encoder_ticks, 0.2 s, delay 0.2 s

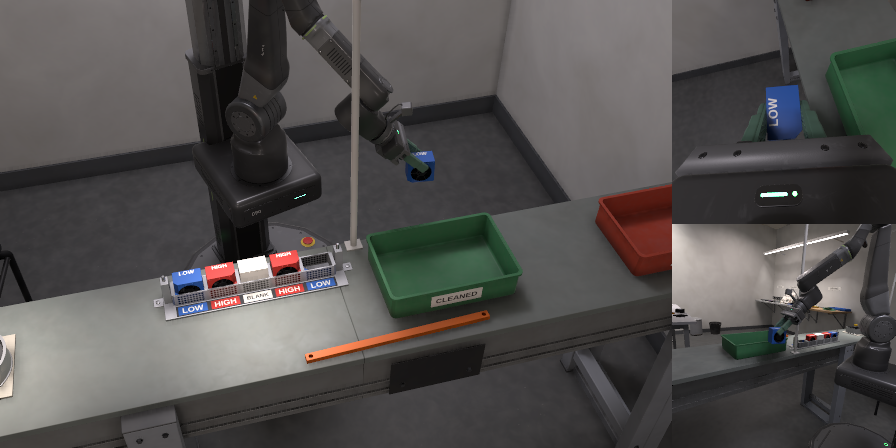R joints -32 17 111 67 26 90, 386 281 901, 29 66 -70, 91 -41 0, 39. Torso joints 363. Base. Camera 1561 -610 2097, -63 35 -69, 49 87 -1
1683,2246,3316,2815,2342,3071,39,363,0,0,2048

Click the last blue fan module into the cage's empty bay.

1861,2134,3430,2752,2498,2962,0,363,0,0,2048
